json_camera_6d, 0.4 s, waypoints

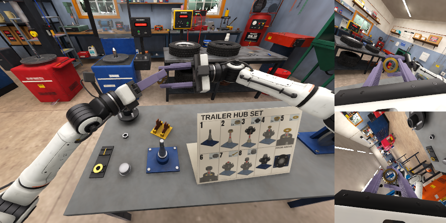R -18 -128 417, -100 7 3, 7 100 -1, 53. L -33 -127 407, 68 -56 48, 55 -4 -83, 54. Base. Camera 1338, 0 -74 -67
{"right": {"position": [-0.018, -0.128, 0.417], "rotation": [0.030, 0.004, 1.000, 0.070, 0.998, -0.006], "gripper": 0.053}, "left": {"position": [-0.033, -0.127, 0.407], "rotation": [-0.488, -0.826, -0.281, 0.551, -0.042, -0.834], "gripper": 0.054}, "base": [0.000, 0.000, 0.000]}

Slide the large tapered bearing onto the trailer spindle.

{"right": {"position": [-0.016, -0.124, 0.418], "rotation": [0.033, -0.015, 0.999, 0.085, 0.996, 0.012], "gripper": 0.047}, "left": {"position": [-0.040, -0.127, 0.406], "rotation": [-0.489, -0.826, -0.281, 0.549, -0.041, -0.835], "gripper": 0.074}, "base": [0.000, 0.000, 0.000]}
